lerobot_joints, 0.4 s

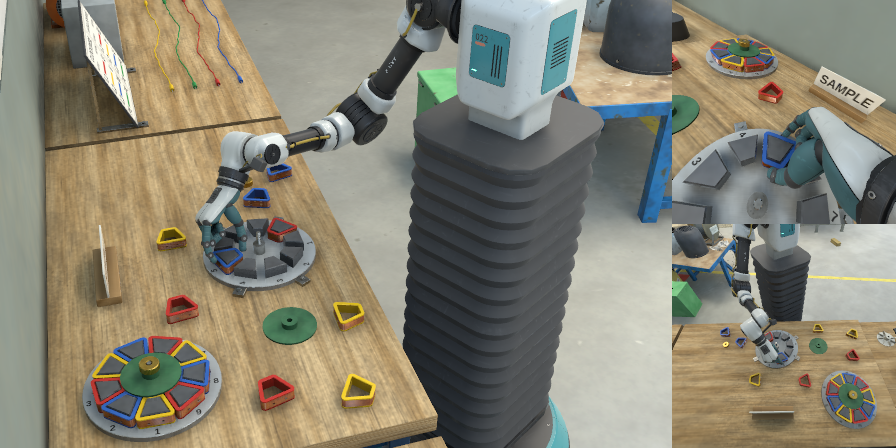R joints 8 26 93 39 -60 17, 509 -319 41, 7 40 -91, 99 -17 0, 37, tips 15 11 124, 14 81 126, 6 45 63, -10 43 56, -22 42 51. Torso joints 444. Base. Camera 1366 844 1093, -59 -58 -57, -70 72 0
{"j1.pos": 8.2, "j2.pos": 25.6, "j3.pos": 93.5, "j4.pos": 39.2, "j5.pos": -59.8, "j6.pos": 17.1, "grip.pos": 38, "thumb_x.pos": 15.1, "thumb_y.pos": 10.8, "thumb_z.pos": 124.5, "index_x.pos": 14.5, "index_y.pos": 81.0, "index_z.pos": 125.6, "middle_x.pos": 6.1, "middle_y.pos": 44.6, "middle_z.pos": 63.1, "ring_x.pos": -10.3, "ring_y.pos": 43.0, "ring_z.pos": 56.0, "little_x.pos": -22.1, "little_y.pos": 42.0, "little_z.pos": 50.9, "t1.pos": 444.3, "forward.pos": 0.0, "left.pos": 0.0, "turn_left.pos": 0.0}

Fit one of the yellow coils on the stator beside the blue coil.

{"j1.pos": 4.6, "j2.pos": 36.2, "j3.pos": 95.9, "j4.pos": 56.0, "j5.pos": -47.5, "j6.pos": -2.3, "grip.pos": 49, "thumb_x.pos": 15.1, "thumb_y.pos": 4.8, "thumb_z.pos": 124.5, "index_x.pos": 15.4, "index_y.pos": 88.4, "index_z.pos": 125.8, "middle_x.pos": 6.0, "middle_y.pos": 43.7, "middle_z.pos": 73.0, "ring_x.pos": -10.2, "ring_y.pos": 41.3, "ring_z.pos": 61.9, "little_x.pos": -22.3, "little_y.pos": 40.5, "little_z.pos": 56.6, "t1.pos": 444.3, "forward.pos": 0.0, "left.pos": -0.1, "turn_left.pos": 0.0}
